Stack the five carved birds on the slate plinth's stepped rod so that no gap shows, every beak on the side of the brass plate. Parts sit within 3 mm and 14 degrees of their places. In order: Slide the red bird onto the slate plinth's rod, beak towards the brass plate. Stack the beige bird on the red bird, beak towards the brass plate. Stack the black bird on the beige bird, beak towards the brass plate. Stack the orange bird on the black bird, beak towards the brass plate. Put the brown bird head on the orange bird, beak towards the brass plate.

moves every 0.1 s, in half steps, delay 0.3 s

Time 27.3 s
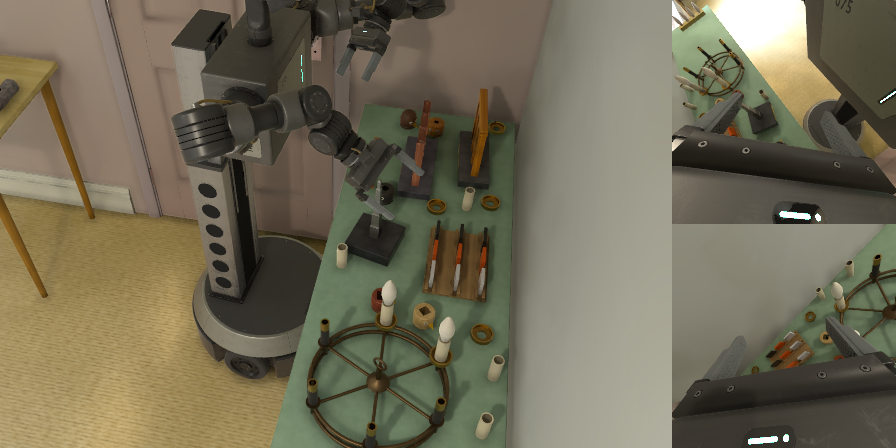C548 R540766512577558474445540426110e438710495 L510767623458564436447539575110e566759712

hold
B500500498
B499500491
B498500482
B496500472
R496500498 B495500463
B495500455
R496498498 B494500449
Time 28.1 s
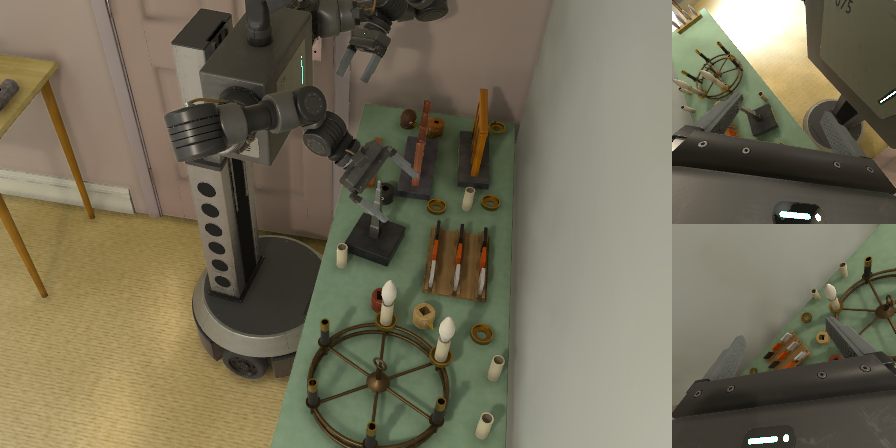C548 R534766508576558470442540429110e431710496 L509767620455564438450539577110e569759706

R499500498 B493500441
B492500434
R496500500 B491501429
L496498498 B490501426
B490501422
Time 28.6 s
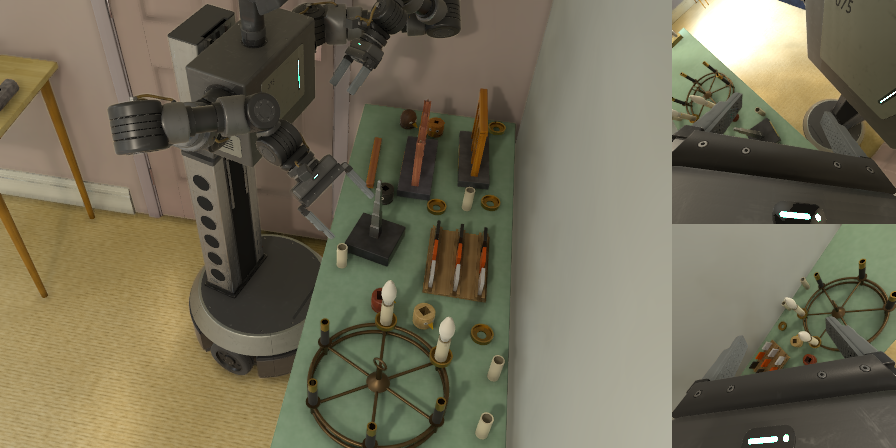C548 R502766492568558456429540442110e399710501 L501767608443564449467539586110e576759679

L498500501 B490501419
B490501418
R498498501 B490501419
B490501417
B490501419
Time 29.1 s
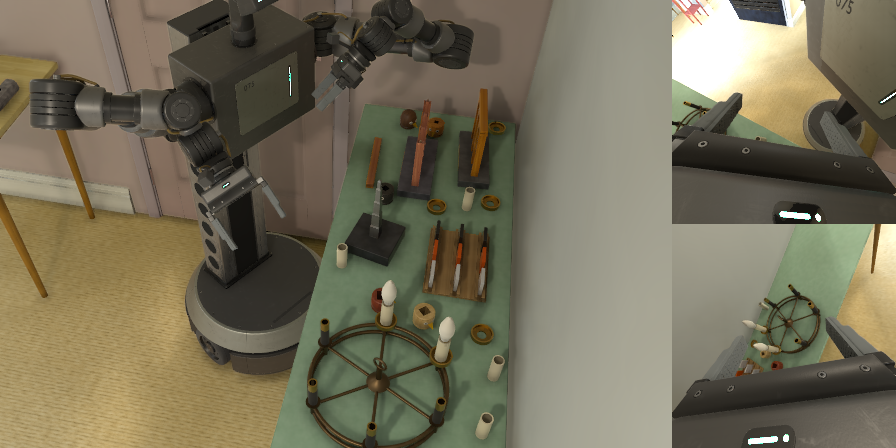C548 R452766482553558438415540465110e356711521 L484767593431564468493539592110e578759640

B490501423
B491501427
B492501429
R503500501 B492501435
B493501441
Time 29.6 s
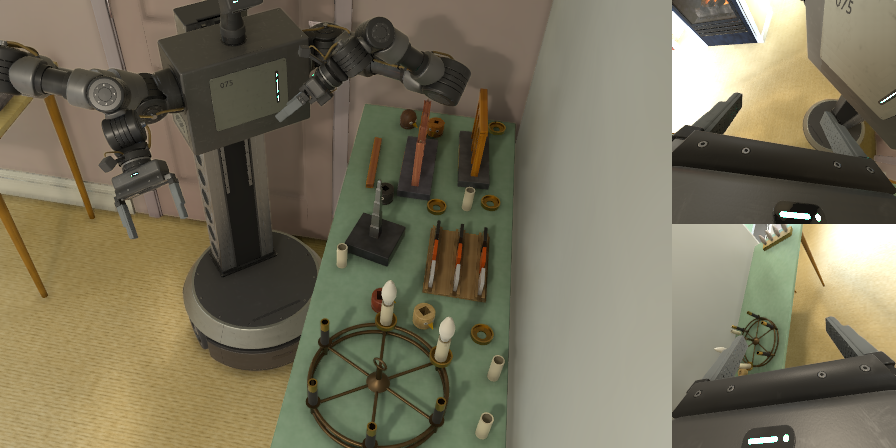C548 R400766488532558425409540492110e320711552 L464767584424564489520539590110e567759601

B494501449
R503498501 L503500501 B495501457
L504500500 B495500464
B496500473
R503500498 B498500481
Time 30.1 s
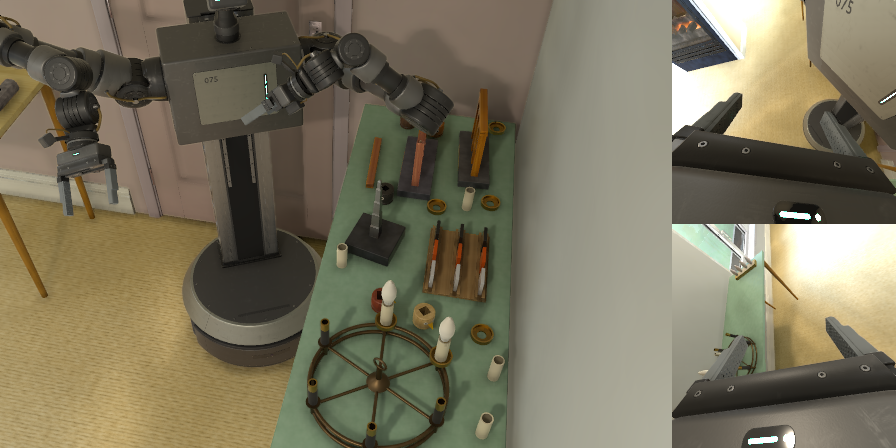C548 R366766500516558420409540511110e302711580 L449767581424565506539539584110e553759576

B499500490
R503500498
hold
L503500501
hold
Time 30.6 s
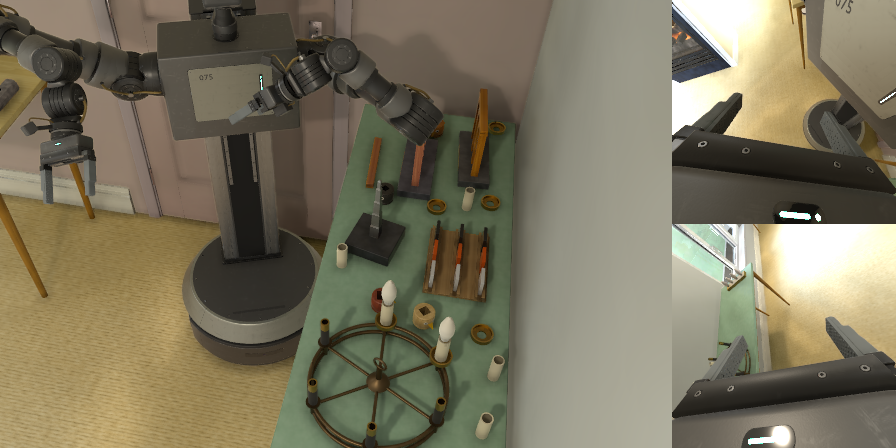C548 R358766505511558419410540517110e298710589 L445767581424564510544539581110e548759569

hold
hold
hold
hold
L514512492500500500460
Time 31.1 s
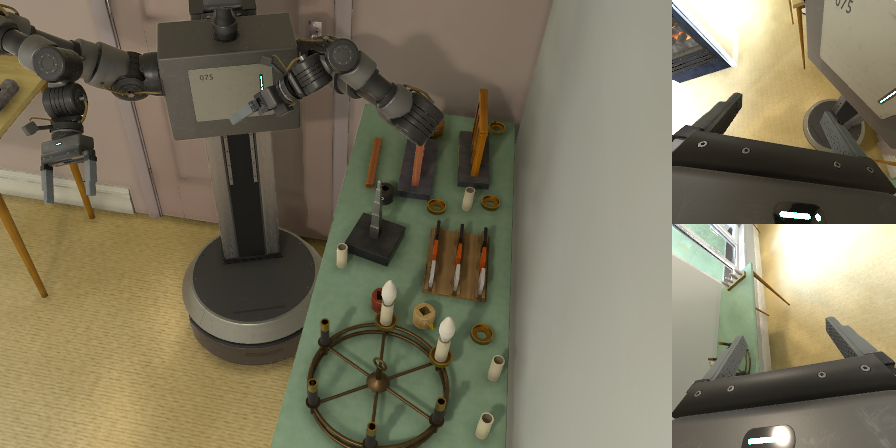C548 R358766505511558419410540517110e298710589 L445767581424564510544539581110e549759569

L531526482500498500460
L551544468503492501460
L568556458506486499464e572538559
L580564450509482499500e580540576
L583564448509478499500
L582566447511474498500
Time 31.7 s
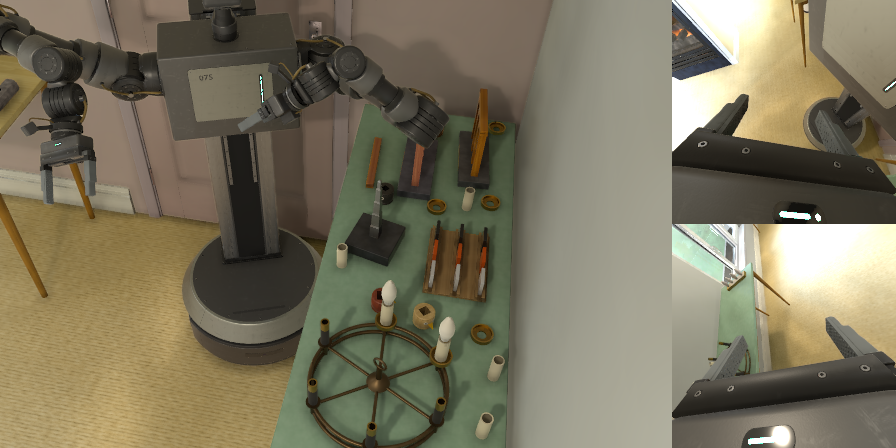C548 R358766505511558419410540517110e298710589 L452774576424564508541538583080e559766577

L581564445511472498500
L582566447511472498500
L583564448510474501500
L585564447510474501500
L585566447512474500500
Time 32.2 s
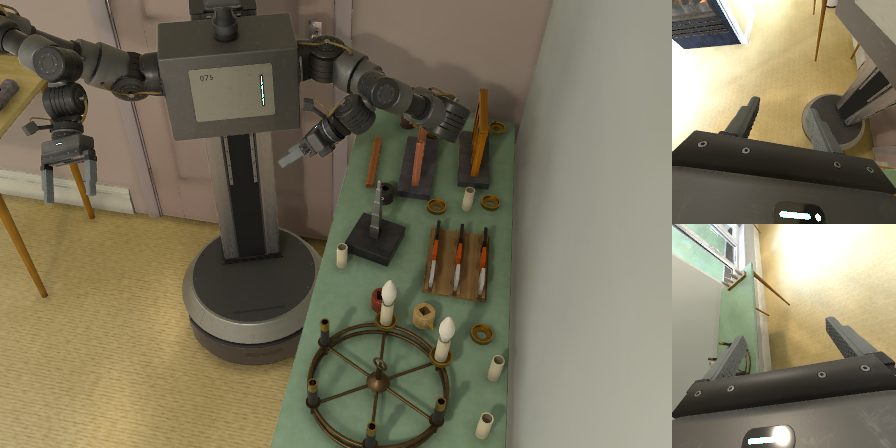C548 R358766505511558419410540517110e298710589 L474791562423564498522529593065e573778596

L584566446512474500500
L584564446510474501500
L587564446510472501500
L585564447510472501500
L584564446510474501500
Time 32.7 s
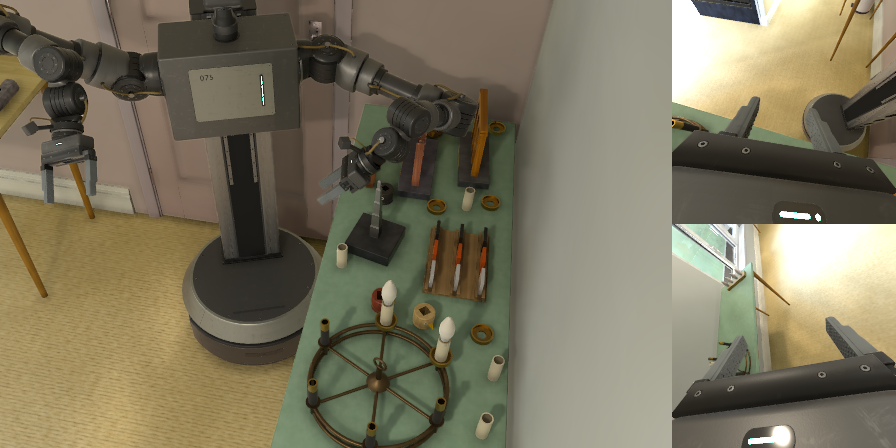C548 R358766505511558419410540517110e298710589 L496808549424564487500520598065e579784609

L584564446510474501500
L582564447511474503500
L582564447509474504500
L580566446509474504500
L579570444508472502500
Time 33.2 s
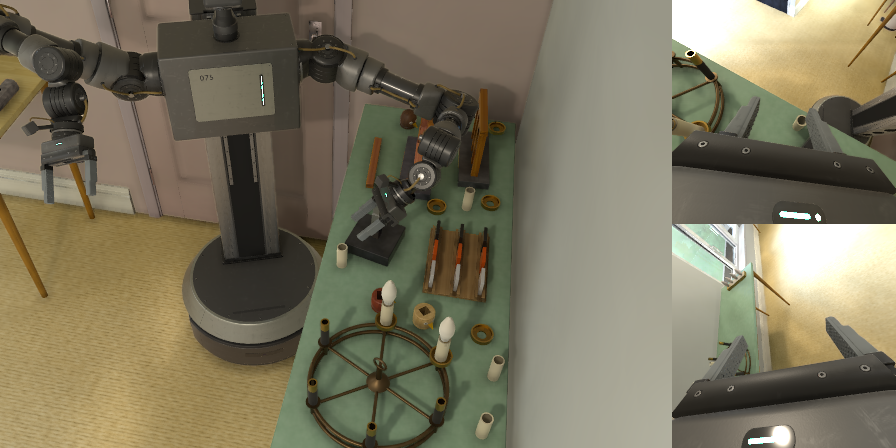C548 R358766505511558419410540517110e298710589 L519825535427564475476510597065e580788613

L567572444508476502500
L553576448506482503500
L526564457503490501500
L503548470
L494524485500498500500
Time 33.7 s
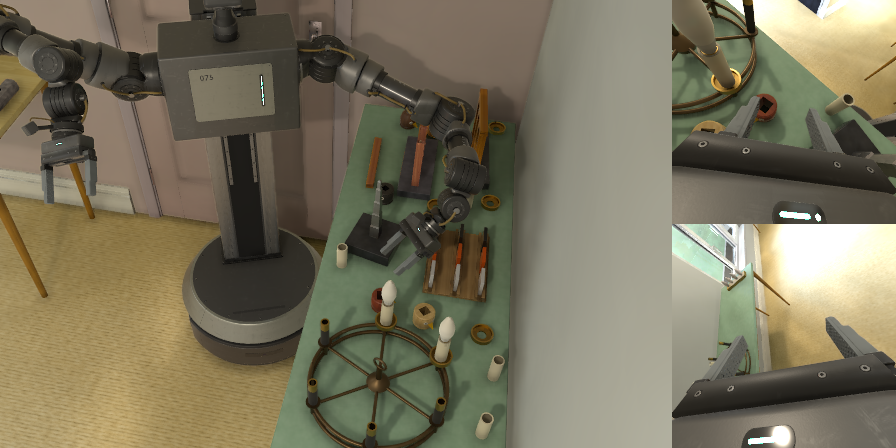C548 R358766505511558419410540517110e298710589 L539843522431564466456501590065e576793606

L495508496
hold
hold
hold
hold
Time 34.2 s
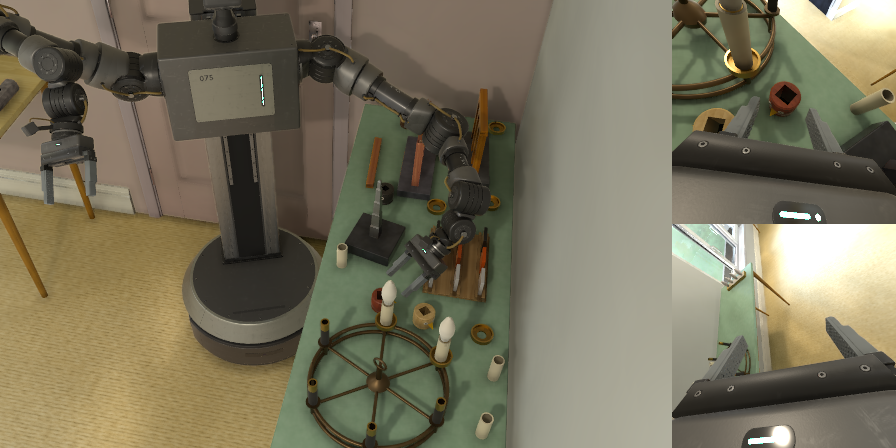C548 R358766505511558419410540517110e298710589 L540852517432564464453500588065e573795602

hold
L500498500
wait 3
L488508495
L477520488
L465532484
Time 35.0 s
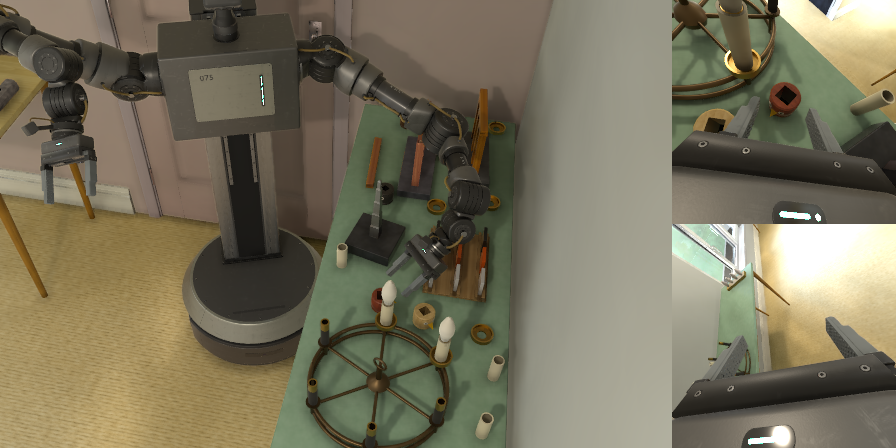C548 R358766505511558419410540517110e298710589 L540852517432564464453500588065e573795602

L459540482
L462536483
L472526489
L485514495
L495504499
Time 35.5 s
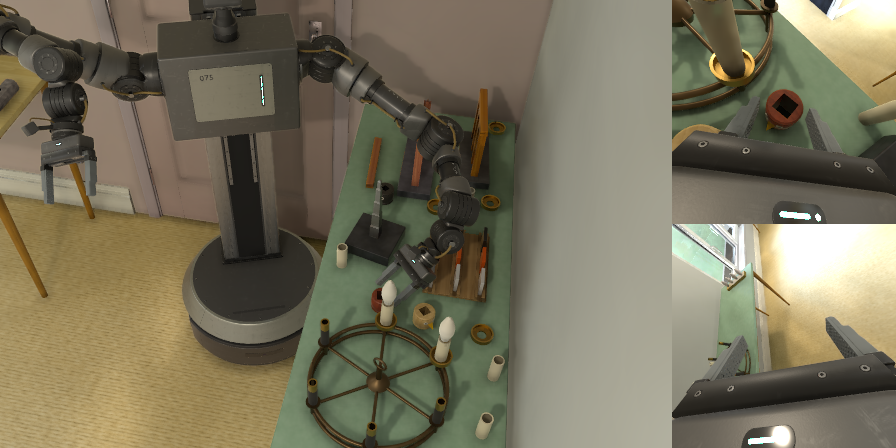C548 R358766505511558419410540517110e298710589 L532859513432564464453500588065e569800598

L500498500499500498500
L500498500499500498476
hold
L500500500
hold
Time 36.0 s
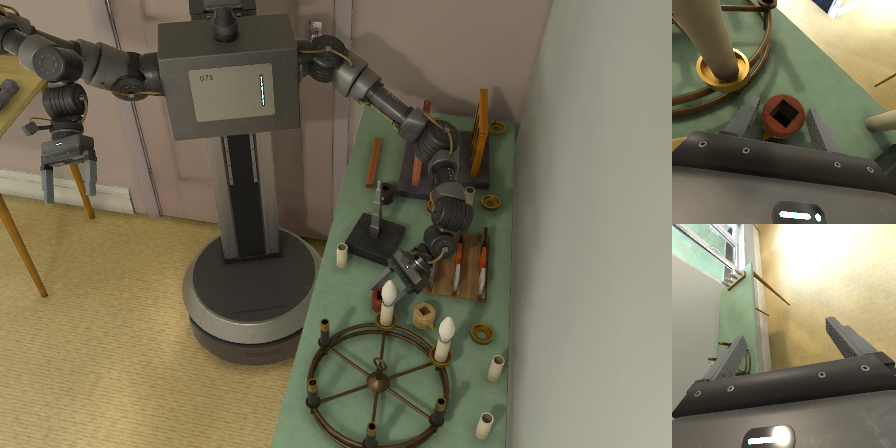C548 R358766505511558419410540517110e298710589 L530861512433564464453500588065e568801598

hold
hold
L500496500
L500480500
L500456500
L499424503
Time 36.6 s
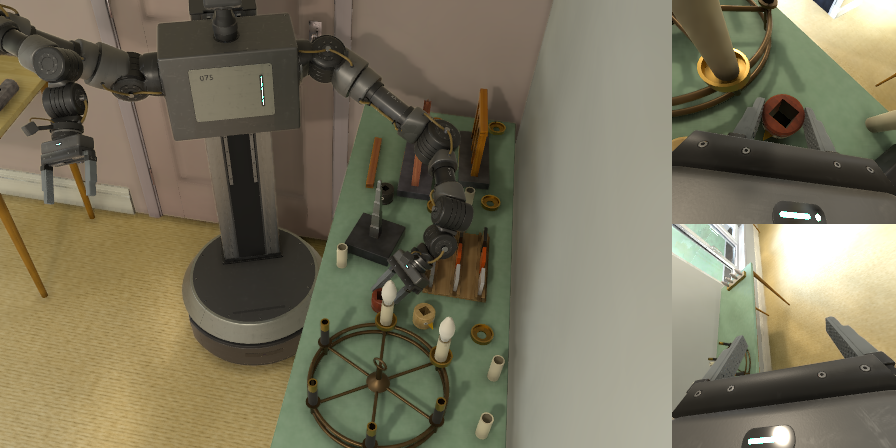C548 R358766505511558419410540517110e298710589 L530861512433564464453500588053e568801598

L499402505
L500392504500492500500
L500396504501482502500
L502418503501472502500
L503438501498464501500
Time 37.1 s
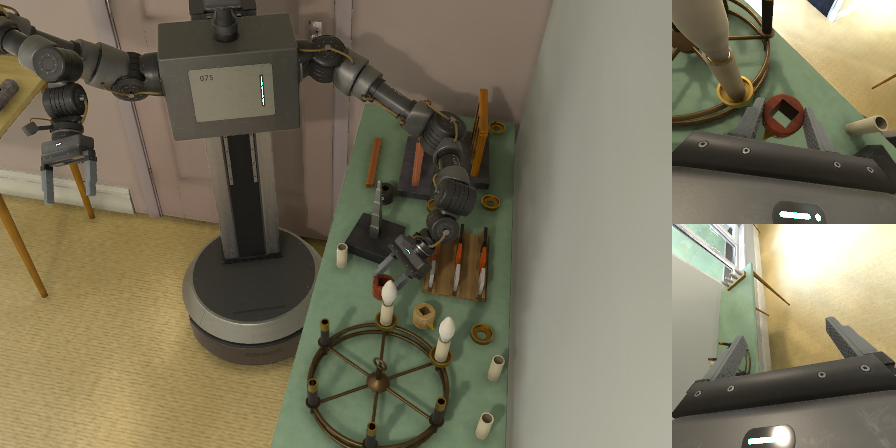C548 R358766505511558419410540517110e298710589 L530841513434565462451501587053e573794601

L503454501498460501500
L504456500498460501500
L505458501501460502500
L504460502501460502500
L505460504500460500500
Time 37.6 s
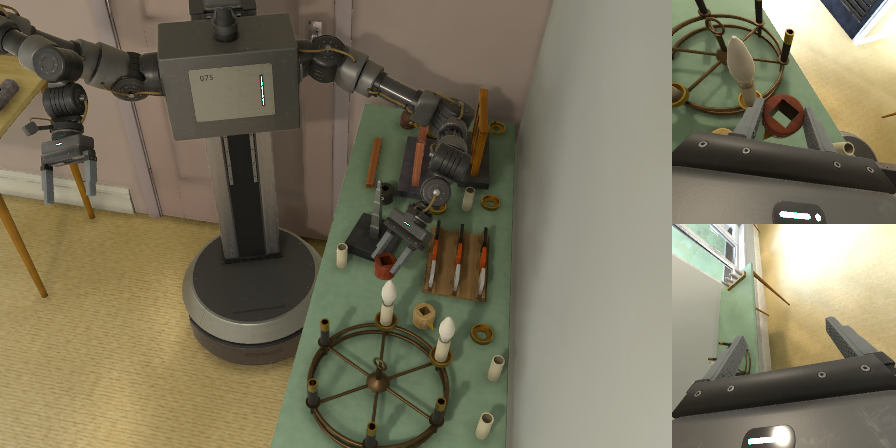C548 R358766505511558419410540517110e298710589 L531825513448564443426501568053e579791612

L505460504500458500500
L506458506500458500500
L505460509500460500500
L505460509500460500500
L506462510500460500500e490464467
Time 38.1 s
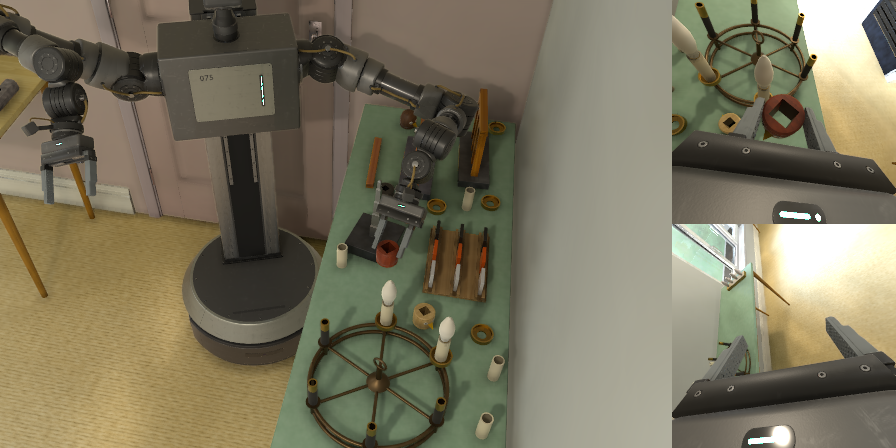C548 R358766505511558419410540517110e298710589 L532815514472564429407500536053e580788614

L504460511502458499500e495444461
L504462514500460500500e489430458
L504464514500462500500e486418457
L502468515501464502500e483398459
L503468517501466502500e475372466
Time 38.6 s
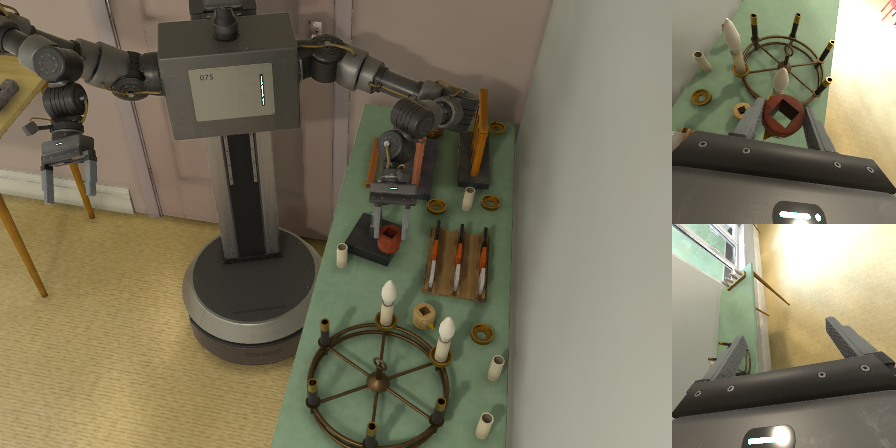C548 R358766505511558419410540517110e298710589 L534805517499564423400500501053e579777606

L504470519502466499500e468354473
L504472523502466499500e450344474
L504468526502462499500e433342473
L506470529501460502500e410350474
L506470534500456500500e397358475
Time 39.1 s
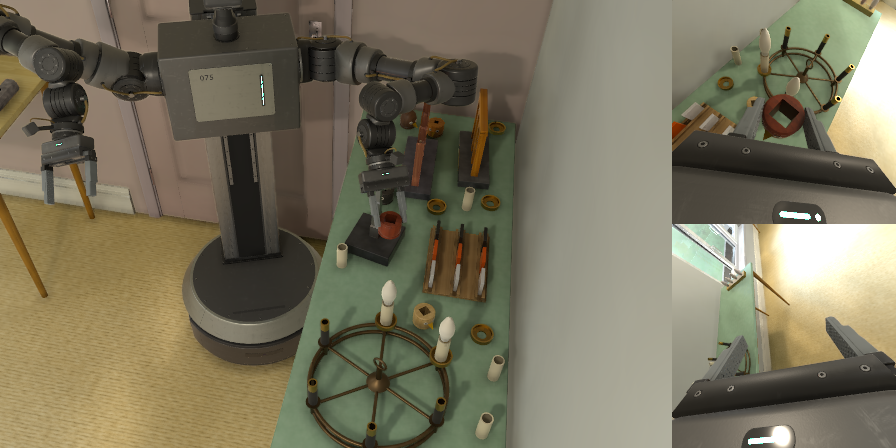C548 R358766505510558419410540517110e298710589 L534797521522564426404500471053e572745598

L505472536502458499500e392380478
L503476540502458499500e391398481
L502482543501458502500e393414489
L500486544501458502500e388428492
L497490546503458501500e389438494
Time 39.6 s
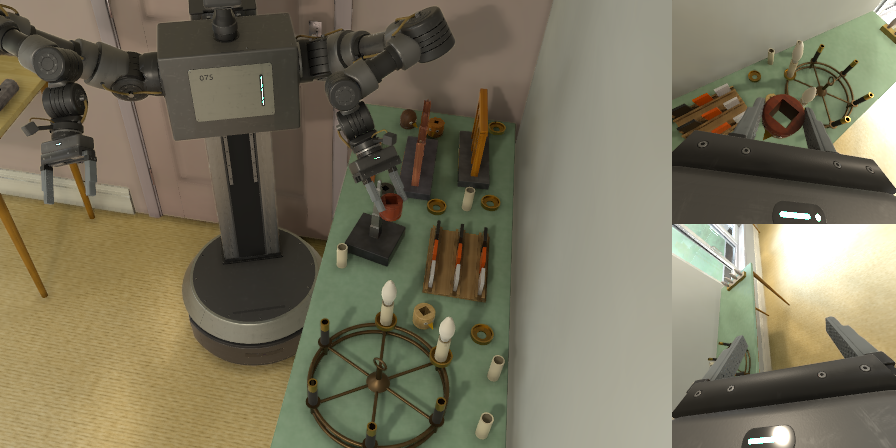C548 R358766505511558419410540517110e298710589 L535789530547564439421500439053e547711592

L498494548502458499500e390448495
L496498549500458500500e404462494
L496502549501458502500e412472496
L496506549501460502500e429484493
L497508546501460502500e446496488
